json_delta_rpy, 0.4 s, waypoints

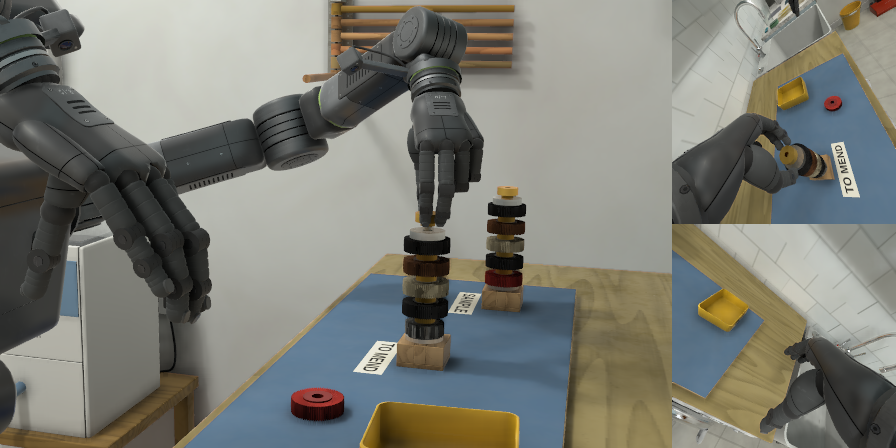R 470 -380 1082, 0 0 -100, 100 0 0, 96, tips 15 -12 123, 21 106 124, 4 106 125, -13 107 122, -28 104 102. L 596 122 1064, -1 0 -100, -36 93 1, 35, tips 15 -22 124, 24 -72 125, 7 -72 125, -10 -40 66, -21 -39 59. Camera 766 -897 1233, -26 95 -18, 96 27 1

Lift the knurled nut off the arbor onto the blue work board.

{"right": {"position": {"x": -0.7, "y": -0.9, "z": 0.2}}, "left": {"position": {"x": -0.8, "y": -1.8, "z": -0.7}, "rotation": {"roll": -0.3, "pitch": -0.5, "yaw": -17.7}, "thumb": {"thumb_x": -0.2, "thumb_y": 0.7, "thumb_z": 0.0}, "index": {"index_x": 0.0, "index_y": 0.6, "index_z": 0.1}, "middle": {"middle_x": 0.0, "middle_y": 0.1, "middle_z": 0.0}, "ring": {"ring_x": 0.0, "ring_y": 0.1, "ring_z": -0.1}, "little": {"little_x": 0.2, "little_y": 0.0, "little_z": -0.3}}}
